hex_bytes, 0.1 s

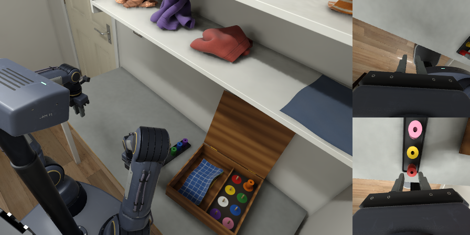R -100 958 578, 0 100 0, 81 0 -59, 38. L -383 793 782, 0 100 0, 88 0 -48, 23. Base. Camera 1835, 7 70 71, 99 -10 0

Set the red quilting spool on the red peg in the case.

806805859800800800A71800800800800800800CAA800800800
